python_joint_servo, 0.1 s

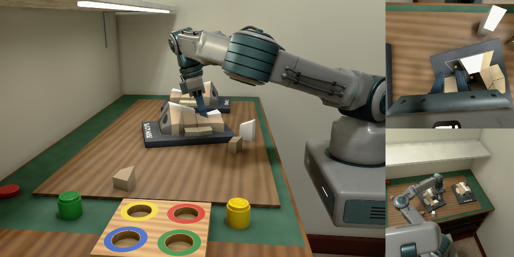R joints -38 73 -95 104 57 95 107, 483 -118 54, -26 -3 -97, -11 99 0, 27. Torso joints 390. Base. Camera 409 924 334, 10 -95 -30, -99 -10 0
arm.servo_j([-0.670, 1.267, -1.652, 1.814, 1.003, 1.651, 1.862])
arm.gripper.move(0.027)
torso.move(0.390)
base.move(0.000, 0.000, 0.000)

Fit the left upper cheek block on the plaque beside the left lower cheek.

arm.servo_j([-0.671, 1.273, -1.642, 1.822, 1.013, 1.639, 1.860])
arm.gripper.move(0.000)
base.move(0.000, 0.000, -0.001)
